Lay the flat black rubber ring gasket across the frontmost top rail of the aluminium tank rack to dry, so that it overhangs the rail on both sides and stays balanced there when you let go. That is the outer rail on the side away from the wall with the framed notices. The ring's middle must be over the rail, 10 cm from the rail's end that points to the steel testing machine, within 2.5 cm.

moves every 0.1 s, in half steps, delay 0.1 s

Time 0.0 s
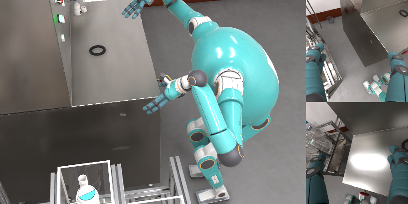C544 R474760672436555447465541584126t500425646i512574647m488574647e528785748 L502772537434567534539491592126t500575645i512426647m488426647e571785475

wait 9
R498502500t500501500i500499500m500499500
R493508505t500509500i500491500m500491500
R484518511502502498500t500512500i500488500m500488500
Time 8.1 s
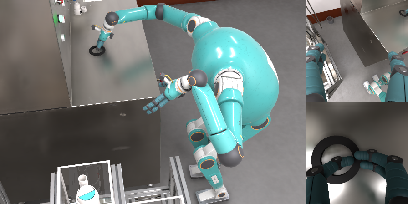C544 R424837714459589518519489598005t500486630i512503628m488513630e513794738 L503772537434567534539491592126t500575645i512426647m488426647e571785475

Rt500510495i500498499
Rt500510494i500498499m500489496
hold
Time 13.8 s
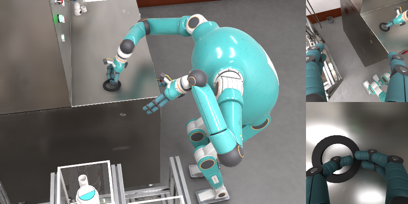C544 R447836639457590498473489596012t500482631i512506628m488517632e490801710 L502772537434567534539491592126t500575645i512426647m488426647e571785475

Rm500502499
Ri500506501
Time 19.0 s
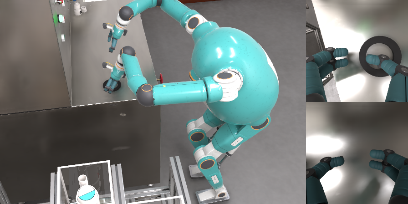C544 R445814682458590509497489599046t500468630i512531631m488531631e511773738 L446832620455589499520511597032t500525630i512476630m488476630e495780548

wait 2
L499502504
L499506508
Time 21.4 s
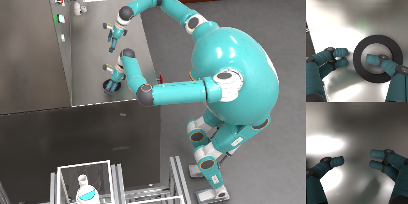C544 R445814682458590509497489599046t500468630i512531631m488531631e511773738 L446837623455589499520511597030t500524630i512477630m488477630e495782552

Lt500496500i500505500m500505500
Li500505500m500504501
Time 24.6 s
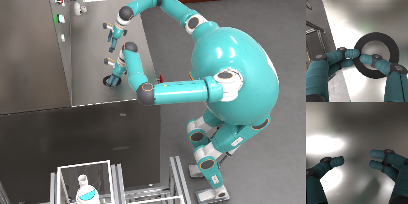C544 R445814682458590509497489599046t500468630i512531631m488531631e511773738 L450823616454589498519511598005t500514630i512496629m488487631e496775544

L520458409500476502500t500495497i500501500
L521462401500474502500t500494496m500508496
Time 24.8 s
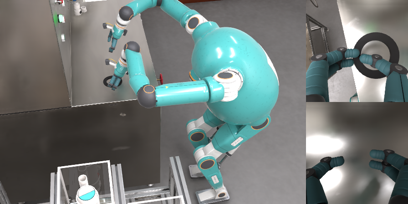C544 R445814682458590509497489599046t500468630i512531631m488531631e511773738 L452817605453588494509511599005t500514630i512496629m488487631e498771533

L523468400498474502500t500493495i500502499
L525472400498472502500t500492495i500502499m500509496
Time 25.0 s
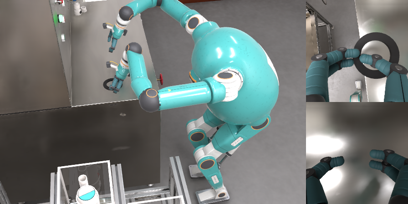C544 R445814682458590509497489599046t500468630i512531631m488531631e511773738 L454813594453588490499511599004t500514630i512497628m488487631e501769525

L526476400498470502500t500491494i500503498m500510495e536474430
L531482401498470502500t500490494m500511495e542462431
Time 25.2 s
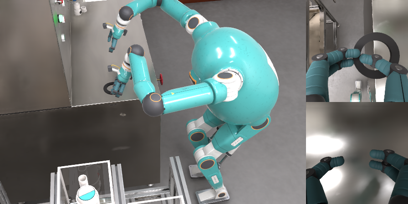C544 R445814682458590509497489599046t500468630i512531631m488531631e511773738 L457810583454587485488511599004t500513630i512498628m488486631e505767517

L535484402498470500500m500511494e547464433
Re500500502 L541488401500468500500t500490494i500502500m500513494e552466438
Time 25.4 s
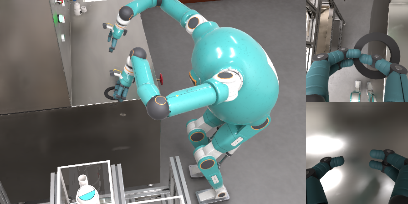C544 R445814682458590509497489599046t500468630i512531631m488531631e511773738 L461808572454587479477511597003t500513630i512500627m488486632e510763510

L543488403500466500500m500513493e556468439
L548492406500466500500
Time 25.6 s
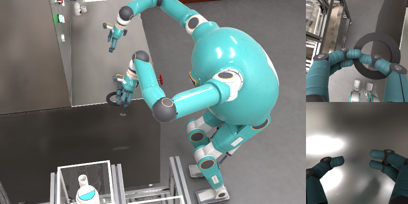C544 R445814682458590509497489599046t500468630i512531631m488531631e511773738 L465807560457586474466511593002t500512630i512500627m488486632e517759503

L552494407498466500500
L557498408500466498500t500492495
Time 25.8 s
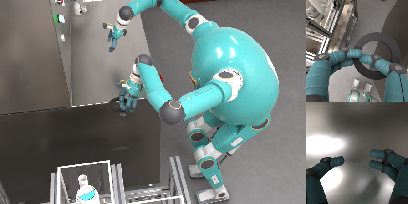C544 R445814682458590509497489599046t500468630i512531631m488531631e511772738 L471806550460586469454511588002t500512630i512501627m488486632e523758497

L557498412500466498500t500493496i500499501m500512494
L562500414500466498500t500494496i500498501m500511494
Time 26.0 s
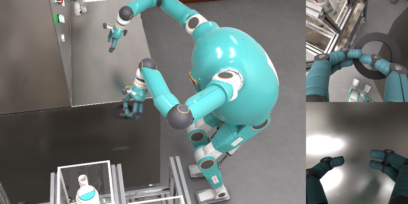C544 R445814682458590509497489599046t500468630i512531631m488531631e511772738 L477805540465586464443511582002t500512630i512501627m488486632e530758491

L564502415502466498500t500495497m500510495
L569502418502466498500i500497501m500509495
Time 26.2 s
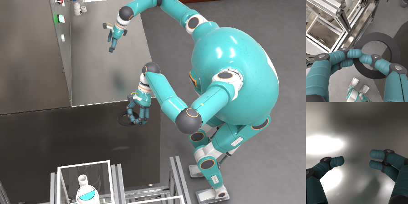C544 R445814682458590509497489599046t500468630i512531631m488531631e511772738 L484806530470587460433511574002t500513630i512500628m488486632e539757486

L571504420502468498500t500495497
L571506422504468497500
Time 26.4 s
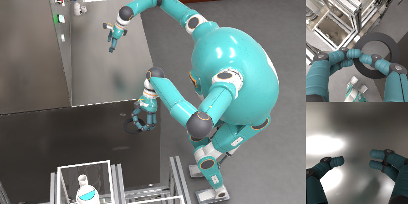C544 R445814682458590509497489599046t500468630i512531631m488531631e511772738 L491806521476587457425511565003t500513631i512498628m488486632e549756482

L574508424503468495500
L574510426504468497500
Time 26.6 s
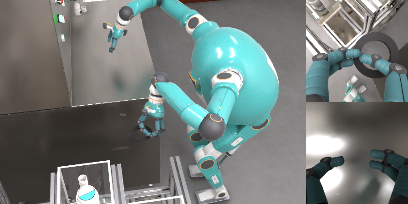C544 R445814682458590509497489599046t500468630i512531631m488531631e511772738 L499807512482588456418511556004t500513631i512498629m488487632e560755479

L576512425504470497500
L576514427504472497500
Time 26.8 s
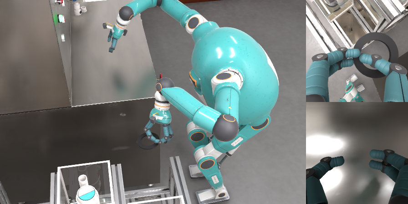C544 R445814682458590509497489599046t500468630i512531631m488531631e511772738 L508808504488589455412511545004t500513631i512497629m488487631e573753478

L577518429504472497500
L577522431504474499500e605484519
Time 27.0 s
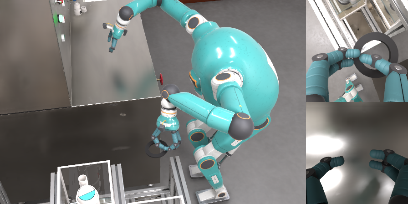C544 R445814682458590509497489599046t500468630i512531631m488531631e511772738 L516809496493589455407511536004t500513631i512497629m488487631e585750479

L573524432504476499500
L562526440504482499500
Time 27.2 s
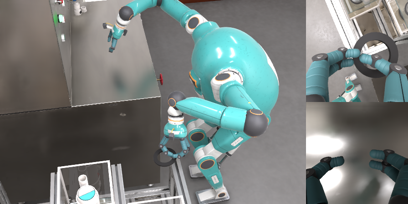C544 R445814682458590509497489599046t500468630i512531631m488531631e511772738 L525812488498590456404511527004t500513631i512497629m488487631e596749482

L550526448502486500500
L534522461i500501500
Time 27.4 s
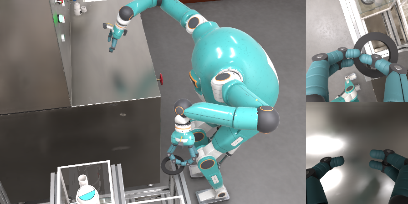C544 R445814682458590509497489599046t500468630i512531631m488531631e511772738 L531815482501590457403511521004t500513631i512497629m488487631e603747485

L520518474
L510510486
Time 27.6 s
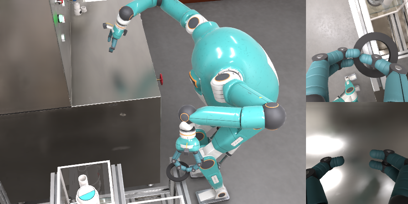C544 R445814682458590509497489599046t500468630i512531631m488531631e511772738 L535817478502591458403511519004t500513631i512498629m488487631e605747486

hold
hold
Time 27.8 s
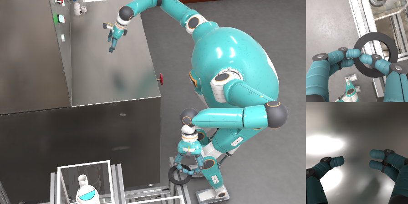C544 R445814682458590509497489599046t500468630i512531631m488531631e511772738 L535818477502591458403511519003t500513631i512498629m488487631e606746486

hold
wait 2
L498504502
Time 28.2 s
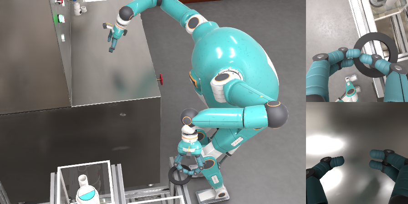C544 R445814682458590509497489599046t500468630i512531631m488531631e511772738 L535818477502590457403511519003t500513631i512498629m488487631e606746486

L497508505
L497510507
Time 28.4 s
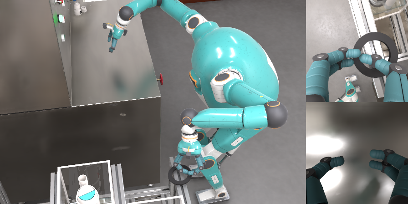C544 R445814682458590509497489599046t500468630i512531631m488531631e511772738 L535819477502590457403511520003t500513631i512498629m488487631e605746486

L499510504
L499508504
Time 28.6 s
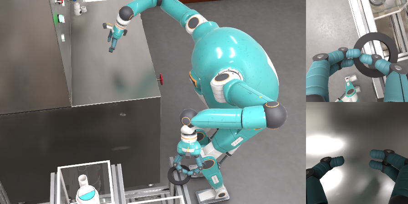C544 R445814682458590509497489599046t500468630i512531631m488531631e511772738 L535820478502590457403511520003t500513631i512498629m488487631e604746486

L499508504
L499510504
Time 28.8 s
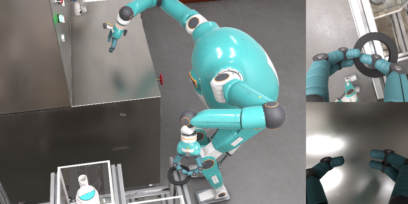C544 R445814682458590509497489599046t500468630i512531631m488531631e511772738 L535821478502590457403511520003t500513631i512498629m488487631e604746486

L500512502
L500512500
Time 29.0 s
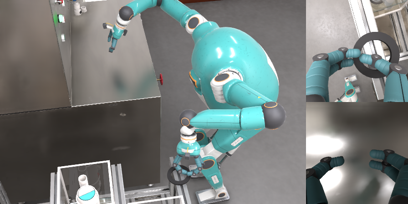C544 R445814682458590509497489599046t500468630i512531631m488531631e511772738 L535822479502590457403511520003t500513631i512498629m488486632e603746485

L500510500
L500498500m500510495
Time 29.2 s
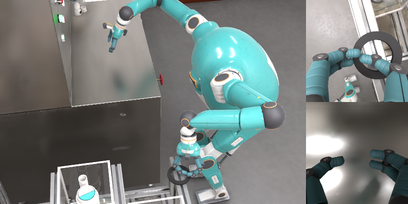C544 R445814682458590509497489599046t500468630i512531631m488531631e511772738 L535823478502590457403511519003t500512630i512498629m488486632e603746485

hold
hold
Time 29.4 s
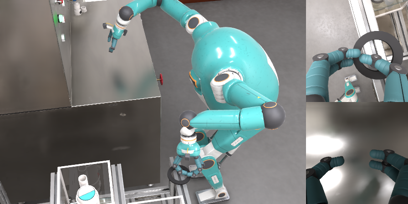C544 R445814682458590509497489599046t500468630i512531631m488531631e511772738 L535822478502591458403511520003t500513631i512498629m488486632e603746485

hold
hold
